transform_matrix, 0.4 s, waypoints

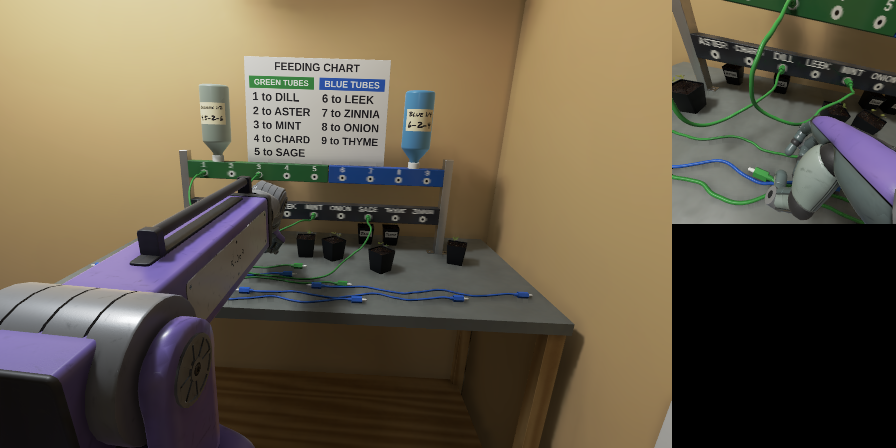R 602 273 55, -13 42 -90, 99 15 -7, 9, tips 18 28 104, 18 67 105, 6 36 87, -8 31 78, -18 32 70. Base. Camera -89 -281 402, 87 40 -28, 42 -91 3
matrix: -0.106 0.986 -0.130 0.602 0.893 0.152 0.424 0.273 0.438 -0.071 -0.896 0.055; gripper: 0.009; thumb: 0.018 0.028 0.104; index: 0.018 0.067 0.105; middle: 0.006 0.036 0.087; ring: -0.008 0.031 0.078; little: -0.018 0.032 0.070
base: 0.000 0.000 0.000

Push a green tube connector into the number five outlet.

matrix: -0.106 0.986 -0.130 0.595 0.893 0.152 0.424 0.293 0.438 -0.071 -0.896 0.013; gripper: 0.007; thumb: 0.017 0.028 0.103; middle: 0.006 0.035 0.085; little: -0.018 0.032 0.071
base: 0.000 -0.001 0.000
